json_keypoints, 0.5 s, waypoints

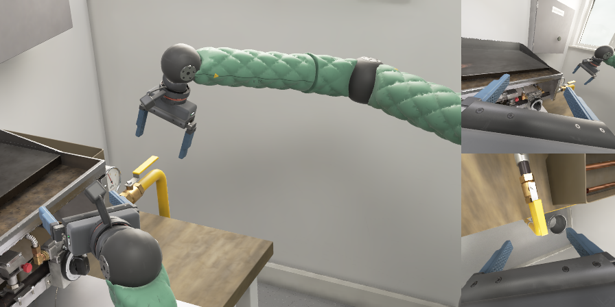R 916 -136 1045, 31 5 -95, 95 0 31, 109. L 757 364 1188, 84 -54 -7, -54 -83 -9, 110. Camera 23 1213 1834, 42 -79 -46, -89 -44 -5
{"right": {"points": [878.5, -142.4, 1159.2, 854.8, -136.1, 1025.2, 977.1, -136.5, 1065.4]}, "left": {"points": [656.1, 429.0, 1196.6, 721.4, 310.0, 1182.2, 792.2, 418.4, 1194.1]}}

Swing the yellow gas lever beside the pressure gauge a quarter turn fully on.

{"right": {"points": [807.2, -150.8, 1202.3, 782.1, -144.8, 1068.3, 905.9, -144.5, 1108.1]}, "left": {"points": [656.7, 428.5, 1196.4, 722.0, 309.6, 1181.8, 792.7, 418.1, 1193.7]}}
